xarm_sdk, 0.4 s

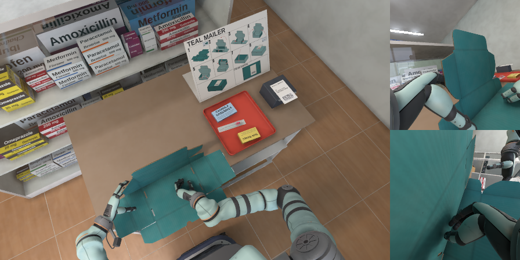R 471 -63 737, 68 -37 -63, 50 87 2, 13, tips 13 26 105, 18 51 105, 4 52 105. L 500 140 820, 14 -75 -65, -80 30 -52, 81, tips 13 10 103, 18 -91 103, 3 -89 105. Base. Camera 258 2 1719, 38 -20 -91, -46 -89 0
right.set_servo_cartesian([471.1, -62.8, 736.7, 178.4, 50.6, 149.0])
right.set_gripper_position(136)
right.move_thumb(12.9, 26.0, 104.8)
right.move_index(17.9, 50.6, 105.1)
right.move_middle(3.7, 52.3, 105.1)
left.set_servo_cartesian([499.6, 140.4, 820.2, -141.1, -33.9, -134.7])
left.set_gripper_position(850)
left.move_thumb(12.6, 10.5, 103.2)
left.move_index(18.2, -91.1, 103.5)
left.move_middle(3.5, -89.1, 105.5)
base.move(0.0, 0.0, 0.0)

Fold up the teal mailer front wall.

right.set_servo_cartesian([470.3, -64.0, 725.0, 180.2, 49.7, 150.5])
right.set_gripper_position(202)
right.move_thumb(13.1, 26.1, 104.8)
right.move_index(22.9, 63.0, 107.2)
right.move_middle(3.7, 51.7, 105.4)
left.set_servo_cartesian([499.1, 139.9, 812.8, -139.2, -28.3, -138.4])
left.move_thumb(12.3, 10.8, 103.6)
left.move_index(18.3, -88.5, 104.7)
left.move_middle(3.5, -89.4, 105.4)
